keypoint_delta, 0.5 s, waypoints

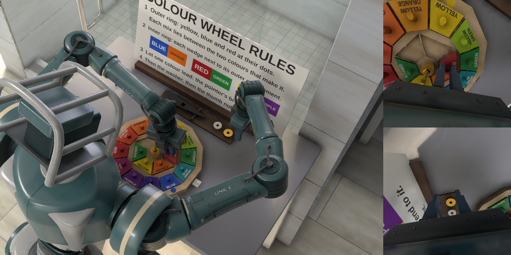R 210 1335 872, 0 100 0, -57 0 -82, 38. L -19 1352 806, 9 100 -1, 91 -9 -41, 12. Base. Camera 1401, 3 83 55, 100 -4 0

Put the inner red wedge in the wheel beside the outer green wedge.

R500500500 L500508500496501503504500500 B500500500
